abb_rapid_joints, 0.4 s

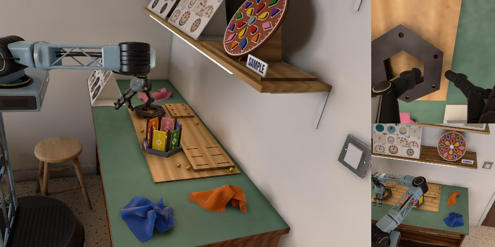R joints 28 82 77 111 95 -75 79, 617 238 52, -3 0 -100, -100 -4 3, 51, tips 0 -38 176, 30 124 157, 0 36 178, -30 122 160. Torso joints 565. Base. Camera 356 -1284 748, 30 84 -45, 95 -28 12
MoveAbsJ [28.1,81.7,76.9,111.0,94.9,-75.3,79.1], vmax, fine, tool0;
g_MoveTo 50.8;
Set_thumb [0.0,-38.4,176.2];
Set_index [30.3,124.5,156.7];
Set_middle [0.0,35.7,178.3];
Set_ring [-30.3,121.7,159.7];
Set_torso [565.0];
Set_base [0.0,0.0,0.0];

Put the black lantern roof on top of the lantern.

MoveAbsJ [27.9,82.3,76.2,111.0,94.0,-74.8,79.3], vmax, fine, tool0;
g_MoveTo 34.0;
Set_thumb [0.0,-28.7,176.2];
Set_middle [0.0,27.5,178.3];
Set_ring [-30.3,125.1,156.5];
